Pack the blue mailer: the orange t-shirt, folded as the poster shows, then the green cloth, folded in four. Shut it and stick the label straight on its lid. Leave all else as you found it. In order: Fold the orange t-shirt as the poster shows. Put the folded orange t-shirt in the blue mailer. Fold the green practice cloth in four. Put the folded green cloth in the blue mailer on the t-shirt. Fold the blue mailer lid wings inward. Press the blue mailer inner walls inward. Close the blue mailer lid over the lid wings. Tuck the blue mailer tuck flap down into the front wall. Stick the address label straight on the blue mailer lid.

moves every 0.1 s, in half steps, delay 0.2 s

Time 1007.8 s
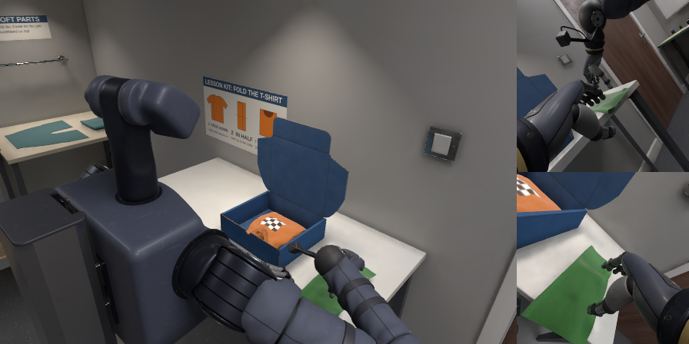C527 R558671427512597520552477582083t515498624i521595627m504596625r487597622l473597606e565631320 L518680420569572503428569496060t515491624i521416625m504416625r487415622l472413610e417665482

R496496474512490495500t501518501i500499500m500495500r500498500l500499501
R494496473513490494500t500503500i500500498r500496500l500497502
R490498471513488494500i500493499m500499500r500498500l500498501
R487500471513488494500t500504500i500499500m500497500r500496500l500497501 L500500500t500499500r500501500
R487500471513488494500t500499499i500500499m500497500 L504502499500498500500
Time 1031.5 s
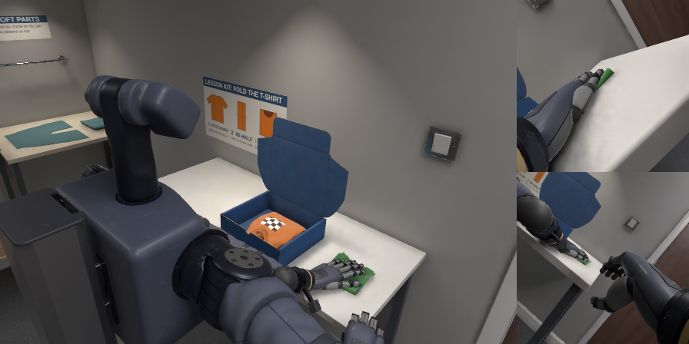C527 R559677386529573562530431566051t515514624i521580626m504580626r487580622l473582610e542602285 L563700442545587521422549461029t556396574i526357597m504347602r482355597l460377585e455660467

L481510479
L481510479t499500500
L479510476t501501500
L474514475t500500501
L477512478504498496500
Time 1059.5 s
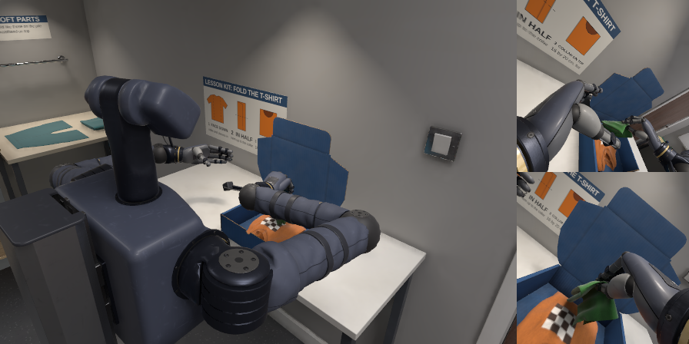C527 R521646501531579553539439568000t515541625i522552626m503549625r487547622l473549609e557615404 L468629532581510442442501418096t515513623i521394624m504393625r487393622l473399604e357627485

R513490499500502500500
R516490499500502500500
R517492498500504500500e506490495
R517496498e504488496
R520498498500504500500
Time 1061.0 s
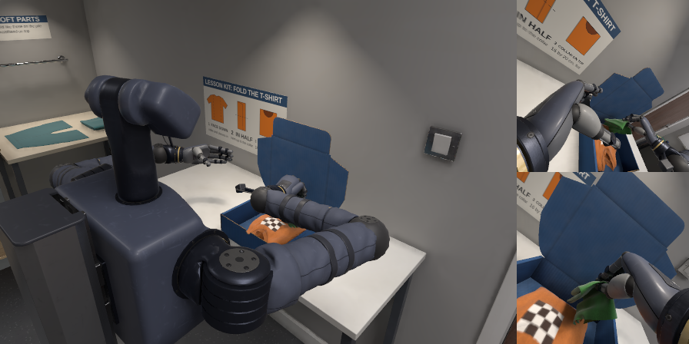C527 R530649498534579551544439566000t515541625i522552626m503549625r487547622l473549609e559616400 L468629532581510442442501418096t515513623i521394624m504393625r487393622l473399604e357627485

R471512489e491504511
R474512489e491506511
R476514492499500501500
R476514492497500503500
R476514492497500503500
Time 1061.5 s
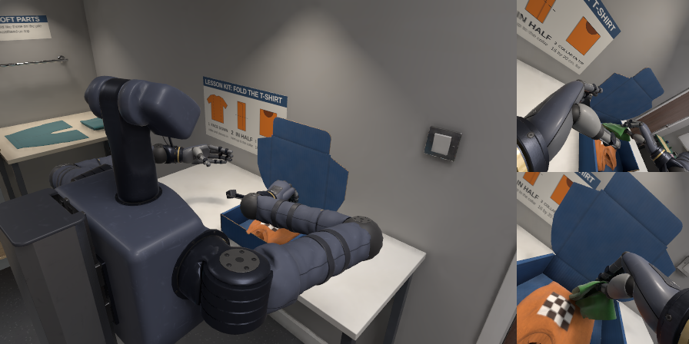C527 R523652496534579551544439566000t515541625i522552626m503549625r487547622l473549609e557618402 L468629532581510442442501418096t515513623i521394624m504393625r487393622l473399604e357627486

R478514490497500503500
R479516492496500501500
R481518493494500503500
R482520495496498504500
R483520494496498504500
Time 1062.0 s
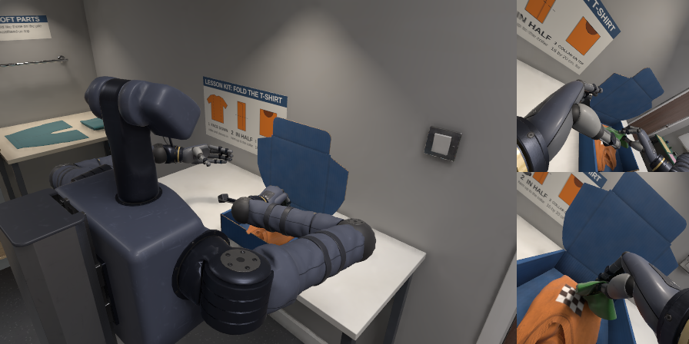C527 R517657493532582547545443568000t515541625i522552626m503549625r487547622l473549609e554621405 L468629532581510442442501418096t515513623i521394624m504393625r487393622l473399604e357627486

R483520494493498504500
R485518495493498504500
R489516497494500505500e494500505
R490516498494500505500
R490516498493500504500
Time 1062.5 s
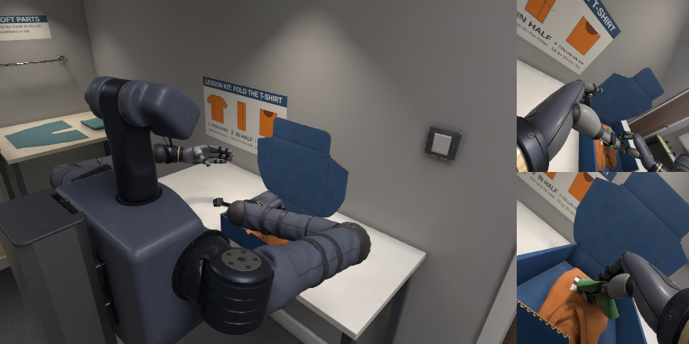C527 R513662492528586543547449572000t515541625i522552626m503549625r487547622l473549609e553624406 L468629532581510442442501418096t515513623i521394624m504393625r487393622l473399604e357627486

R492516497493500504500
R493514498493500504500
R493512498494500505500
R496512498496500504500
R497512500494500503500
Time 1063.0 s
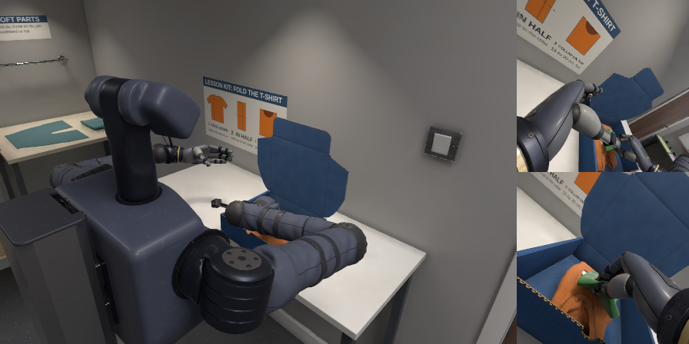C527 R510667491524589537549455575000t515541625i522552626m503549625r487547622l473549609e551625406 L468629532581510442442501418096t515513623i521394624m504393625r487393622l473399604e357627485

R497510500494500503500
R497506500497500503500
R499504499
hold
hold
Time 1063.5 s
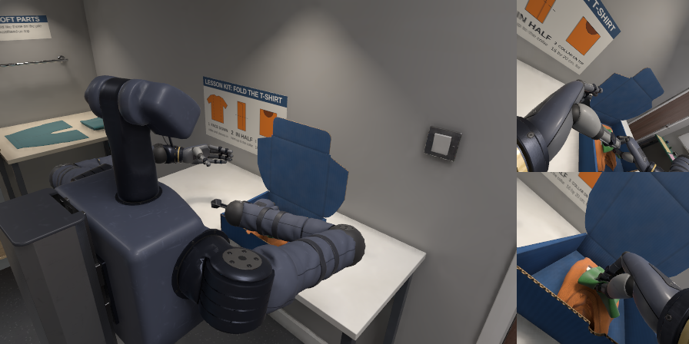C527 R509669491523591534550459577000t515541625i522552626m503549625r487547622l473549609e551626407 L468629532581510442442501418096t515513623i521394624m504393625r487393622l473399604e357627485

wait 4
R500500500499494501500
R500500500499490501500
R503500500499488501500
R504502499497484500500
R503502500499482501500e518488484
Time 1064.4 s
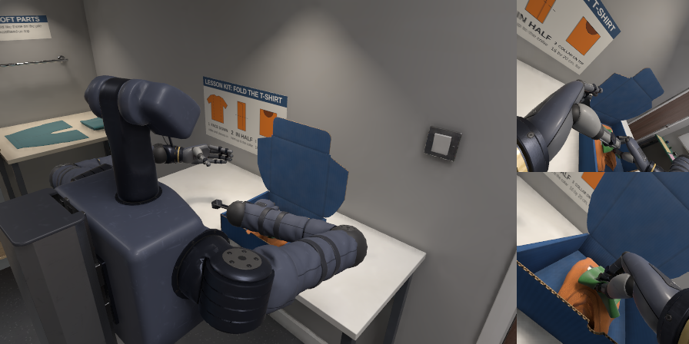C527 R509669491520592535546460579000t515541625i522552626m503549625r487547622l473549609e553626405 L468629532581510442442501418096t515513623i521394624m504393625r487393622l473399604e357627485

R503502500499482501500
R503502500499482501500
R503502500499484501500
R503500500499486501500
R503500500499490501500t505536481
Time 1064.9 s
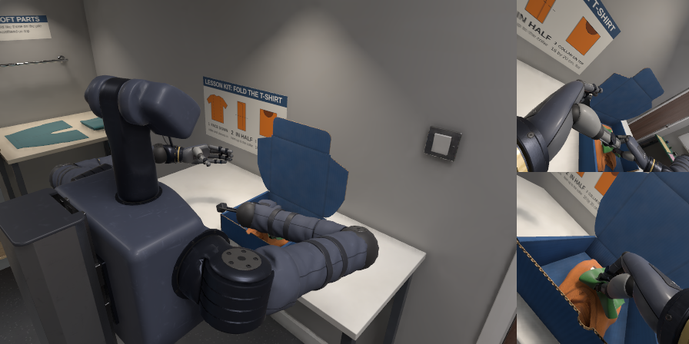C527 R510670491514592536532462586000t515541625i522552626m503549625r487547622l473549609e557623400 L468629532581510442442501418096t515513623i521394624m504393625r487393622l473399604e357627485

R500502497496494501500t504528486i498483492m501494496r500503500l499502501
R499502496491500502500t502512495i499493497m501500499r500505500l499505501
R500500497490502504500t501495499i500507500m501509500r500509500l499509500
R499500499490502504500t501498500i502501499m501505500r500506500l501505500
R497500497491502502500t501490500i501510499m500511500r501507499l500508500
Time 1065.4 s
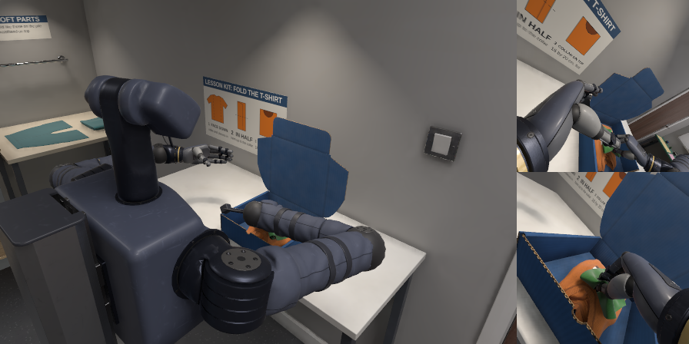C527 R510671491510594532528467590000t514541624i520554626m504551625r487550622l472552610e558621399 L468629532581510442442501418096t515513623i521394624m504393625r487393622l473399604e357627485

R499500496491502502500t500494500i500504499m500504500r500505500e498486507
R499498496490502504500t500492500i500507500m500507500r500509500l500506500
R499498496490502504500t500496500i500502500m500503500r500506500l500506500
R499500496491502502500t500495500i500505500m500505500r500507500l501507500
R500500497491502502500
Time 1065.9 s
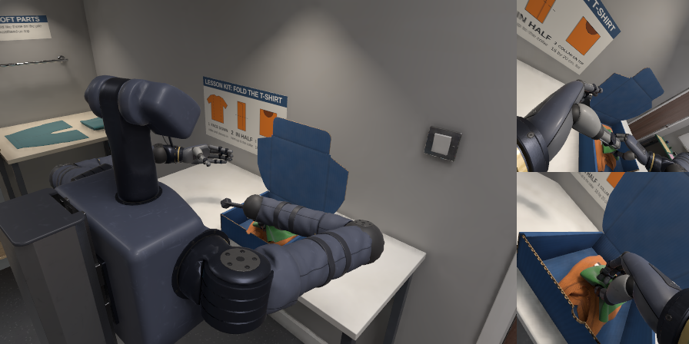C527 R509671490508597523531476592015t515532624i521562625m504562625r487561622l472562609e558619401 L468629532581510442442501418096t515513623i521394624m504393625r487393622l473399604e357627485

R499500499490502504500t500495500i500505500m500505500r500505500l500505500
R497498497490500504500t500496500l500504500
R499498496491500502500t500495500i500504500m500505500r500504500l500504500
R499498496491502502500t500496500i500504500r500504500l500504500
R497498497490502504500t500496500i500504500m500504500r500504500l500504500
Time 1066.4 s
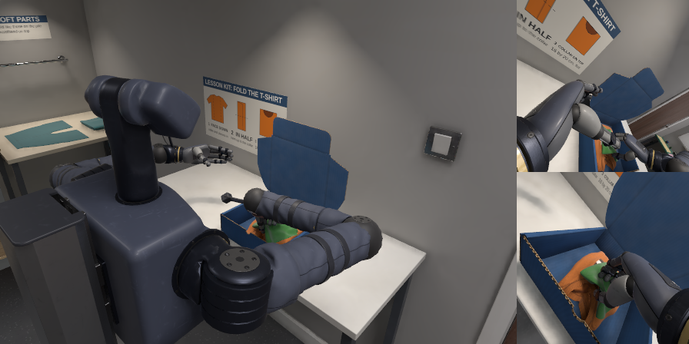C527 R509671488505599514532485593027t515526624i521568625m504568625r488568621l473571609e557617402 L468629532581510442442501418096t515513623i521394624m504393625r487393622l473399604e357627485

R497498497490502504500t500496500i500504500m500504500r500504500l500504500
R499498496491502502500t500496500i500504500m500504500r500504500l500504500
R500498497491502502500t500496500i500504500m500504500r500504500l500504500
R500498497490502504500t500496500i500504500m500504500r500504500l500504500
R499496496491502505500
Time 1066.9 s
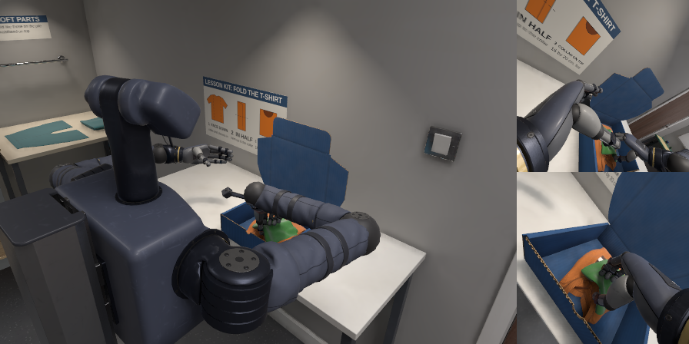C527 R508670487502600505534494594039t515520624i521574625m504574625r488575621l472577610e556616404 L468629532581510442442501418096t515513623i521394624m504393625r487393622l473399604e357627485

R500494497
R501492499
R504484496499500499500e503482500
R505474493
R508466490506500497500
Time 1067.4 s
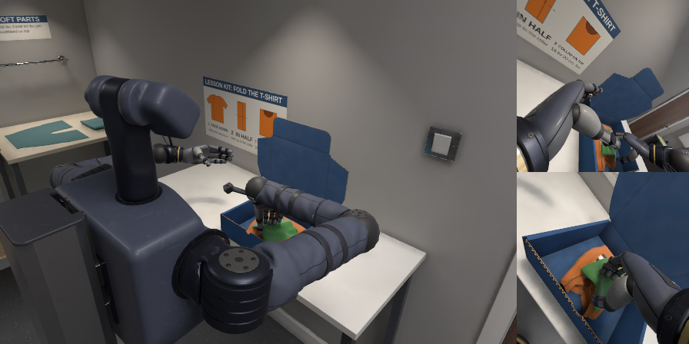C527 R508669486500600500536500593046t515517624i521577625m504578625r488578621l472580610e556613404 L468629532581510442442501418096t515513623i521394624m504393625r487393622l473399604e357627485

R511458488510500496500
R512452486513500496500
R509450486513500496500
R508458488510500496500
R508466490507500496500
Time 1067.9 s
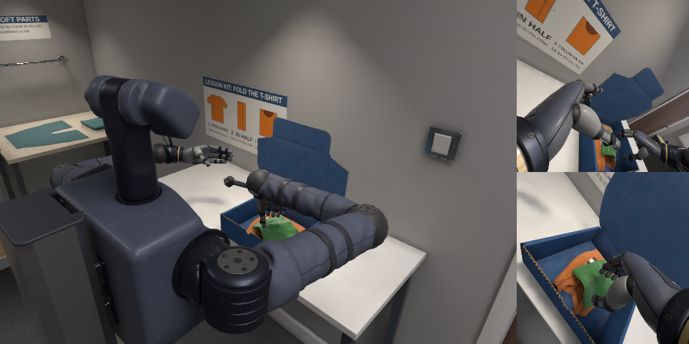C527 R511658484503600508536492593046t515517624i521577625m504578625r488578621l472580610e560608400 L468629532581510442442501418096t515513623i521394624m504393625r487393622l473399604e357627485

R504480496506500497500e506482495
Re500488497
hold
hold
hold
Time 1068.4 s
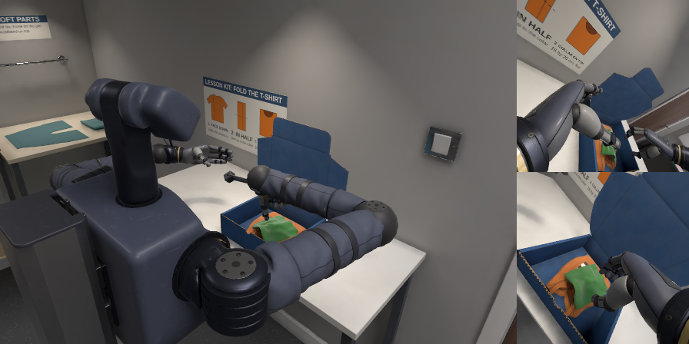C527 R512651482505599513535486592046t515517624i521577625m504578625r488578621l472580610e562605398 L468629532581510442442501418096t515513623i521394624m504393625r487393622l473399604e356627486

hold
R497508503500502500500t500503500i500499500r500499500l500499500
R493514507500506500500t501508499i500496500m500498500r500496500l500496500
R491518511500508500500t500503500i500499500m500499500
R489522512500508500500t501510499i500495500m500497500r500495500l500495500
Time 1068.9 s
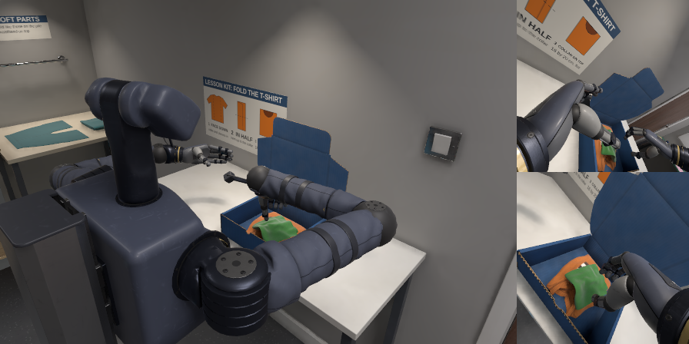C527 R512653483505599513537486592042t515520624i521576625m504577625r488577621l472579610e561606400 L468629531581510442442501418096t515513623i521394624m504393625r487393622l473399604e356627486

R492526512500510500500t500500501i500497500m500497500r500497500l500498500
R491528511500510500500t500502500i500496500m500495500r500495500l500496500
R491530511500510500500t499500501i500496500m500496500l500496500
R490532509500512500500t500503500i500496500m500496500r500495500l500496500
R494532508500510500500i500496500m500496500l500496500
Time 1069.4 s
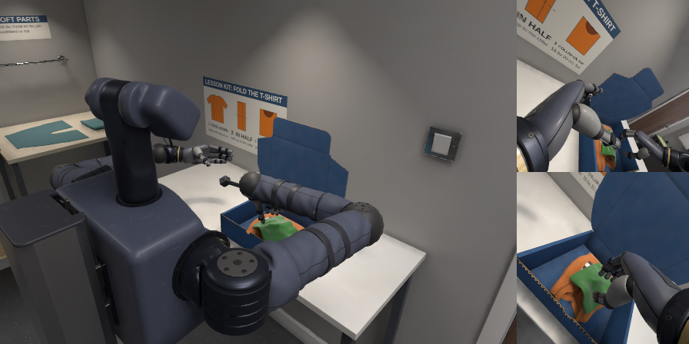C527 R509660486506599512546486588032t515524624i521571625m504572625r488570621l472572610e556611405 L468629532581510442442501418096t515513623i521394624m504393625r487393622l473399604e356627486

R494532505500508500500t500503500i500496500m500496500r500497500
R497532503t500501500i500499500m500498500
R497532503t500508498i500496499l500498500
R499530501t500501500i500498500m500497500e494510503
R499528501t500505499i500497500m500499500r500496500l500496500
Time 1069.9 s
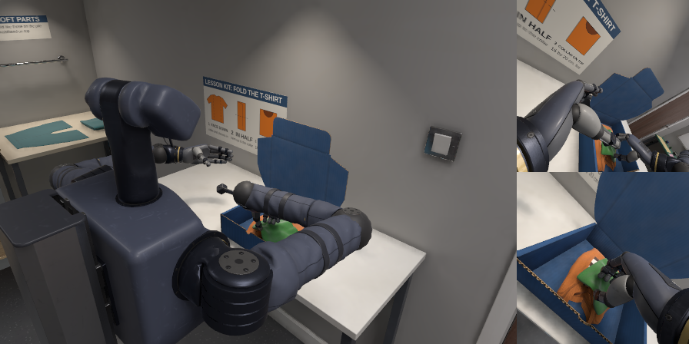C527 R508670488507599512551486585023t515529624i521566625m504567625r488566621l472568610e553617408 L468629532581510442442501418096t515513623i521394624m504393625r487393622l473399604e356627486

R499522501t500498501i500500501m500498500r500499500l500499500
R499520499t500504499i500498499r500496500l500496500
R500510500t501511497i499494498m500496499r500497500
Rt501515496i499492498m500496499r500496500l501497500
Rt501509498i500496499
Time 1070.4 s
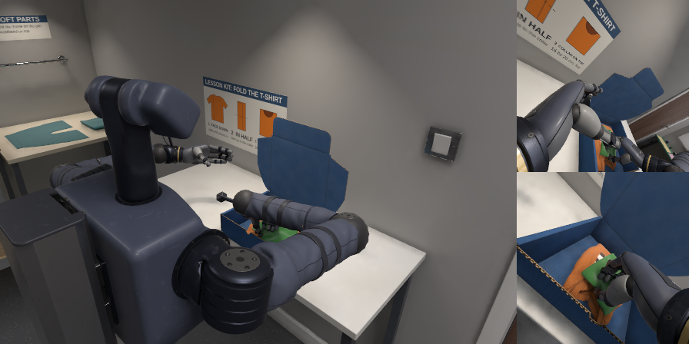C527 R507675488507599512551486585014t516534623i521562624m504565625r488562622l472564610e552619408 L468629532581510442442501418096t515513623i521394624m504393625r487393622l473399604e357627485

Rt500501500i500499500r500498500l500498500
Rt500497501r500498500l500497500
Rt499495502i500501501m500500501
Rt499495502m500501501
Rt499495502i500502501r500499500
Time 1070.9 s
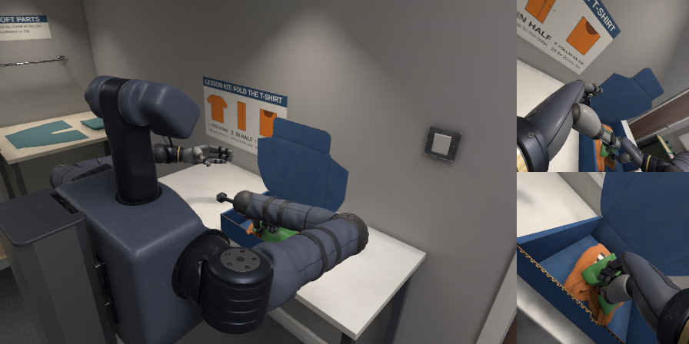C527 R507675488507599512551486585007t516539622i521559624m504562625r488558621l473560610e552619408 L468629532581510442442501418096t515513623i521394624m504393625r487393622l473399604e357627485

Rt500497501i500500501m500499500r500498500l500499500
Rm500499500 Lt500498500i500501500m500502500r500501500l499497499
R500492500t500499500i501500500r500499500 L501496501t500499500m500501500
R500478500t500498500r500502500l500502500 L504490502501500501500t500498501i500502501m500503500r500502500l499499499
R501466499t500495501i500505500m500503501r500508500l500507500 L504484502503502503500i500501500m500501500r500501500e505498506
R503462497t500497500i500503500m500501500r500506500l500506500 L506480503501502504500t500498501i500502501m500503500r500503500l500501501e508502506
R503462497t500495500i500504500m500503500r500507500l500507500 L508480503501502504500m500501500r500501500l501502501e510502508
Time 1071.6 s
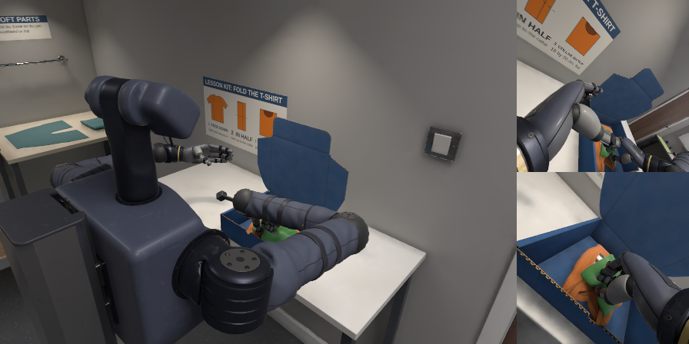C527 R507672488507599512551486585012t515534624i521560625m504561625r488557621l472560610e552617408 L469627532581511442442501419096t515511623i521396625m504395625r487395622l472397603e357627486

R503462497t500499500i500501500m500501500r500502500l500502500 L508480503504502504500t500498501i500502501r500501500l500499500e511500509
R504462496500500503500t500497500i500503500m500503500r500503500l500503500 L508480503504502504500m500502500r500501500l500501501e512498511
R506462495504500507500i500501500m500501500r500501500l500501500 L508476503503504503500i499500500r500501500l500498499e511492512
R510464491508502512500t500497500i500503500m500503500r500503500l500503500 L511474503503504503500t500498500m500501500r500503500l500503501
R516466488509502516500i500501500m500501500r500501500l500501500 L513474505504502504500t500491502i500503501m500502501r500504500l500503502
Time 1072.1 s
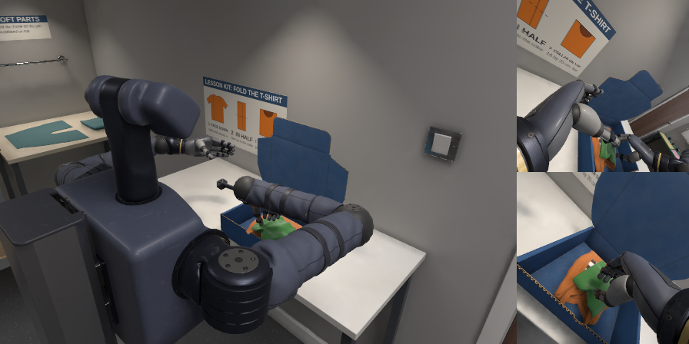C527 R508661488505599512551486585021t515529624i521565625m504565625r488565621l472567610e555612406 L471622533579515441440501420095t515508624i521398626m504398625r487397622l472398603e360626489

R522466483509502519500t500497500i500502500m500503500r500503500l500503500 L514474504505502506500t500497500i500502500m500504500l500501501
R527468479510502520500t500499500m500501500r500501500l500501500e536496451 L514474504504504504500t500498500i501503500r500503500
R532468476513502520500t500498500i500503500m500503500r500503500l500503500 L515474505504504504500t500500499i500500499m500504500r500503500l500502501
R535468473512502522500i500502500m500501500r500501500l500501500 L515474505504504504500t500499499i500499498m500503500r500503500l500504502
R538470474512502522500t500497500i500503500m500503500r500503500l500503500 L517472504505504506500t500498500i500499499m500501500
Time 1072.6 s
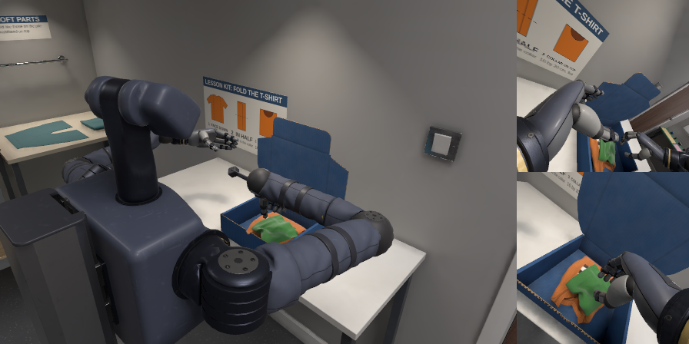C527 R513652483490597522555487583026t515526624i521567625m504568625r488568622l472570610e564612394 L474615534576521438437501422086t515503625i521404627m504402625r488402622l472400605e365625493

R540472472512502522500t500498500i500501500m500501500r500501500l500501500 L517474504504504507500t500488501i500501500m500504500r500503500l500502501
R540474472513502523500t500497500i500502500m500503500r500503500l500503500 L520474504503504506500t500496500i500500499m500504500r500504500l500503501
R538476474513502523500m500501500r500501500l500501500e525510423 L521474505504504504500i500503499m500504500r500504500l500503501
R539476475514502522500t500498500i500502500m500502500r500502500l500502500e519506426 L520474504505504506500t500500499i500499500m500501500
R539478475514502522500e515510427 L518476505505502506500t500487500i500504501m500505500r500503500l500502501
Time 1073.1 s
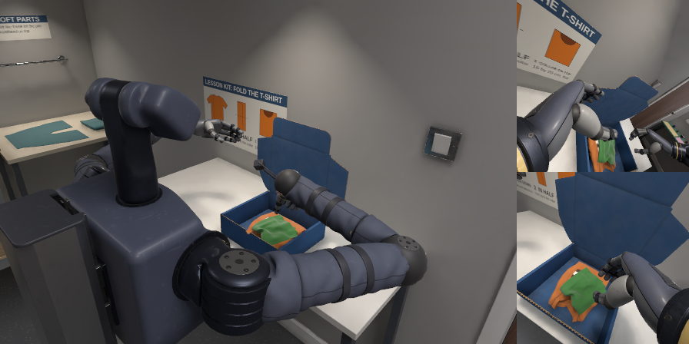C527 R523644476470589534559490580033t515523624i521571625m504571625r487571622l472573610e572615374 L479608535572527436434500425075t515496625i521404626m504407625r488407621l472406607e373624498

R542478475516504523500t500498500i500502500m500502500r500502500l500502500e511512428 L520476504505504506500t500497500i500504500r500504500l500503501
R542480475517504522500e508508428 L521476505505504506500t500499500i500504500m500501500r500502500l500502501
R544482477517502522500t500498500i500502500m500502500r500502500l500502500e505506428 L524478505505504506500t500491499i500502500m500503500r500503500l500503501
R546482477516502523500m500501500r500501500e501508432 L524480505505504506500t500499500i500500499m500504500r500504500l500504501
R548482478516502523500t500498500m500502500r500502500l500502500 L522480504505502506500i500507499
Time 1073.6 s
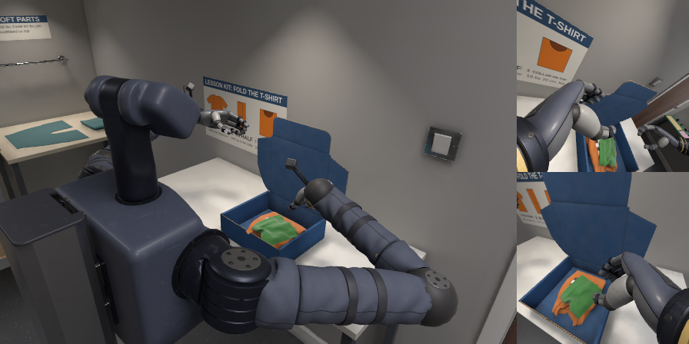C527 R534637470454575547563491577037t515521624i521573625m504573625r487574622l472575610e575617354 L485602537568535435431500428067t515492625i521409626m504411625r488411621l472409608e382621503

R546484480517502522500i500501500m500501500r500501500 L522480504504502504500t500495500i500502500r500503500l500503500
R545484481516504521500i500502500m500502500r500502500 L524482503505500506500t500501500i500501500m500502500r500502500
R545486484514504522500i500501500m500501500r500501500 L524484503505500506500t500499500i500501500m500501500r500503500l500502500
R543486488514502522500t501498500i500502500m500501500r500501500l500502500 L524484503506500503500t500496500i500506500m500503500r500502500
R542488489514502522500i500501500 L525484504506500503500t500501500i500502500r500502500l500502500
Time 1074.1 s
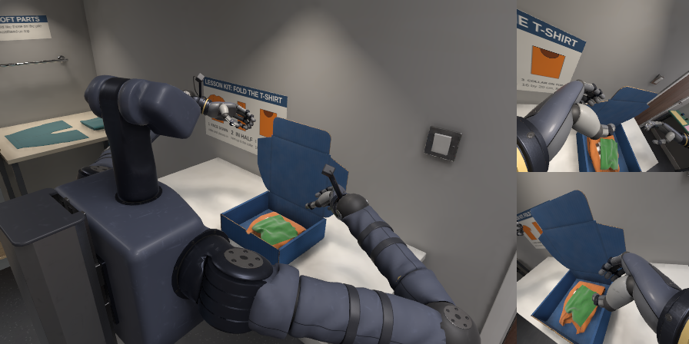C527 R546631465441555559567493574042t514519624i521575625m504575625r487576622l472577610e574618339 L491597538564541436430499429057t515486625i521412626m504416625r488416621l472414609e391617506

R540488493516502521500i500502500m500501500r500502500 L527484503505500506500t500501500i500504500
R538490495516504521500i500501500r500501500 L528486501505498506500t500499500i500500499r500502500l500502500
R537492499515502519500t500498500m500502500r500502500l501501499 L527488500505498506500t500492499i500503500m500502500
R537490505513500518500t500499500m500501500r500501500 L525488501504500504500t500499500i501500500m499500500r500502500l500502500
R538490509513500518500t500498500i500501500m500501500l500502500 L525488501506500503500t500495499i500504500m500503500
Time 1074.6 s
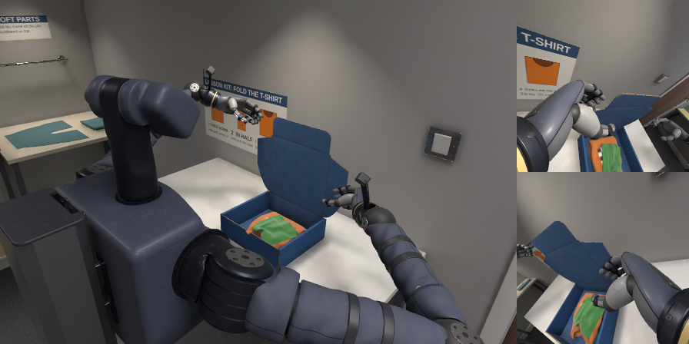C527 R557627463433533567570496571045t515517624i521577625m504577625r487577622l472579610e573620333 L498593539562548438430500429053t515485625i521417625m504419625r488419621l472417609e400613508

R538492512513500518500l500501500 L525490501506500503500t500503500i500501500m500501500l501500500
R538492515513500518500m500501500r500501500l500501500 L525490501504500504500t500501500r500501500l500501500
R536494516513500518500 L524490500504500504500i500501500m500501500l501500500
R533496519513500515500i500501500m500501500r500501500l500501500 L523492501504500504500t500498500r500502500l500502500
R530496521512500513500m500501500r500501500 L520494501t500493500i500504500m500502500r500502500l500502500
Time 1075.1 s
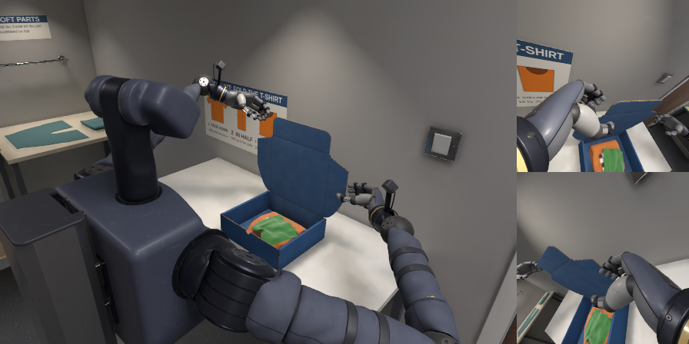C527 R568624466430513570570499571048t515515624i521578625m504578625r487579622l473581609e570632338 L505590539560553440429500429048t515483624i521419625m504421625r488420622l472419609e407609509

R526496523508500512500 L520494501503500503500t500499500i500501500m500501500
R520496525 L520494501503498503500t500495500i500503500m500502500r500501500
R514498528501500501500 L517496498503498503500t500504500r500501500
R510498529 L514496498504500502500
R506496522e505492520 L510496502
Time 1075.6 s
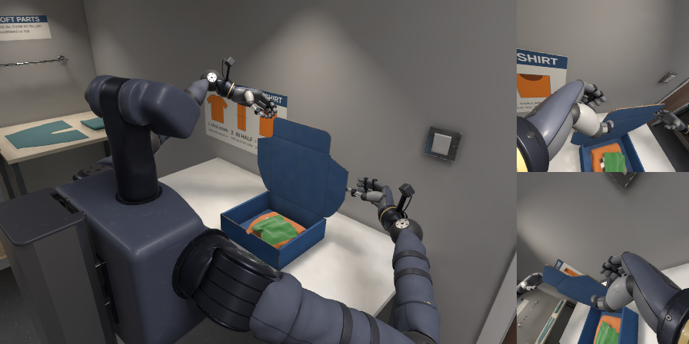C527 R575623473429501570570500572049t515515624i522579625m504579625r487580622l472582609e568639348 L511589539559556442430499429041t515479624i521422625m504423625r488422622l472421609e413606509

R501498510500502500500
hold
hold
hold
hold
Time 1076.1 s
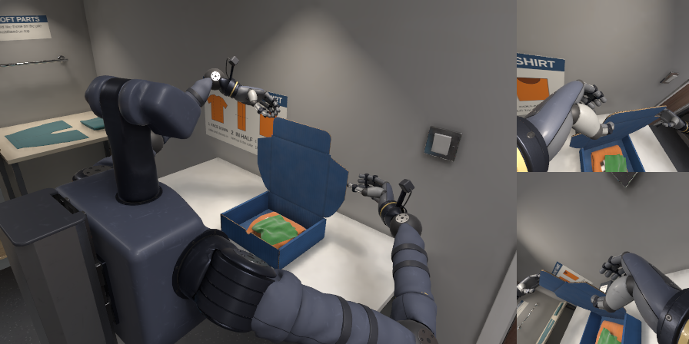C527 R576622476429500570570500571049t515515624i522579625m504579625r487580622l472582609e569638351 L513588540558557442430500429044t515483624i521424625m504424625r488423622l472421609e414606509

L500502500
hold
hold
Rt500501500i499499500m500499500r500499500l500499500 Li500501500m500501500r500501500
R497500503t500504500i499498500r500498500l500498500 L502504496t500497500i500502500r500502500l500502500
R493500507t500508500i500496500m500498500r500496500l500496500 L506508492t500492499i500504499m500502499r500504500l500504500
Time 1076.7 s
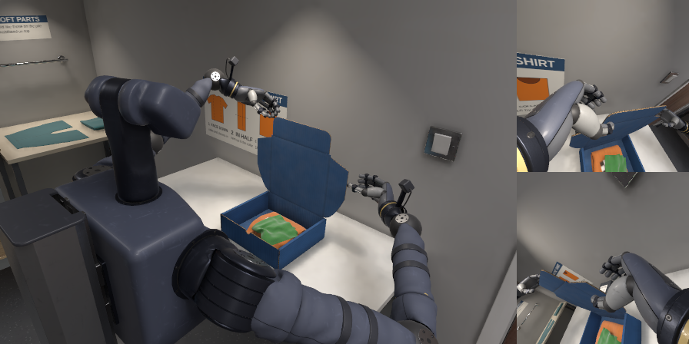C527 R576622476429500570570500571049t515515624i521579625m504579625r487580622l472582609e569638351 L513588540558557442430500429044t515483624i521424625m504424625r488423622l472421609e414606509

R490500509t500501500i500499500m500499500 L509510492t500499500i500501500m500501500
R488500511t500505500i500497500m500497500r500494500l500494500 L510510491t500495500i500503500m500502500r500505500l500505500
R487498512t500501500i500497500m500496500r500497500l500496500 L512510486t500499501m500502501r500503500l500502500
R485498513t500503500i500495500m500495500r500495500l500495500 L512512486t500497500i500505500m500505500r500505500l500504500
R485500513t500503500i500495500m500495500r500496500l500496500 L513512488t500496500i500505500m500505500l500504500
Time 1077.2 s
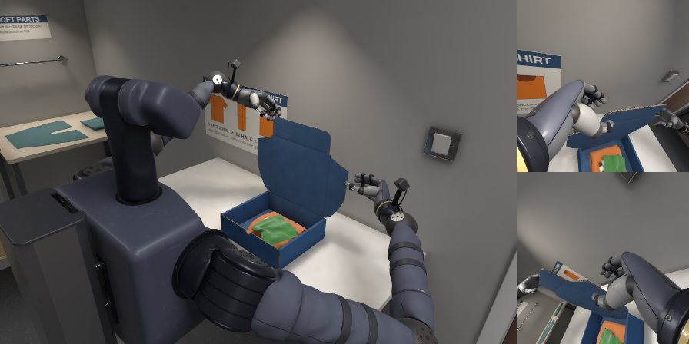C527 R573622479429500570570500571039t515521624i521574625m504576625r487573622l472575609e569638352 L515591537558557442430500429035t515477624i521428625m504426625r488429622l472426609e414608509

R485500513i500495500m500495500r500495500l500495500 L513512488t500496500m500505500r500505500l500505500e497502500
R487498512t500503500i500495500m500495500r500495500l500496500 L512512486t500496500i500505500m500505500l500504500
R488500511t500503500i500495500m500495500r500495500l500495500 L509510489t500496500i500505500m500505500r500504500l500504500
R490500509t500503500i500496500m500495500 L508508490t500499500i500501500m500501500
R492500510t500503500i500497500m500496500 L507506493t500493498i500503499m500502499
